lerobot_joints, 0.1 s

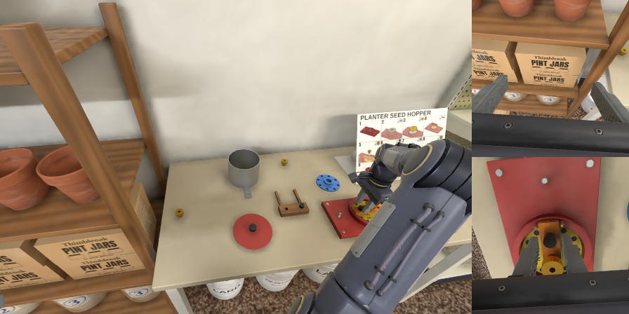R joints 62 26 6 78 -15 60 54, 295 -640 933, 0 0 -100, 96 -28 0, 30. L joints 33 -31 -9 130 41 44 91, 329 341 1137, 80 -17 -57, -23 -97 -4, 110. Torso joints 524. Base. Camera 49 -36 1548, 70 -31 -64, -41 -91 0
{"right_j1.pos": 62.4, "right_j2.pos": 25.9, "right_j3.pos": 5.6, "right_j4.pos": 78.5, "right_j5.pos": -14.9, "right_j6.pos": 59.5, "right_j7.pos": 54.0, "right_grip.pos": 27, "left_j1.pos": 33.5, "left_j2.pos": -31.2, "left_j3.pos": -8.8, "left_j4.pos": 130.2, "left_j5.pos": 41.0, "left_j6.pos": 43.6, "left_j7.pos": 91.3, "left_grip.pos": 100, "t1.pos": 524.1, "forward.pos": 0.0, "left.pos": 0.0, "turn_left.pos": 0.0}

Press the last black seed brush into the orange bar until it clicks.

{"right_j1.pos": 62.3, "right_j2.pos": 24.2, "right_j3.pos": 6.5, "right_j4.pos": 77.9, "right_j5.pos": -15.1, "right_j6.pos": 61.9, "right_j7.pos": 54.5, "right_grip.pos": 27, "left_j1.pos": 33.4, "left_j2.pos": -31.1, "left_j3.pos": -8.9, "left_j4.pos": 130.2, "left_j5.pos": 41.1, "left_j6.pos": 43.5, "left_j7.pos": 91.1, "left_grip.pos": 100, "t1.pos": 524.7, "forward.pos": -0.2, "left.pos": 0.2, "turn_left.pos": 0.0}
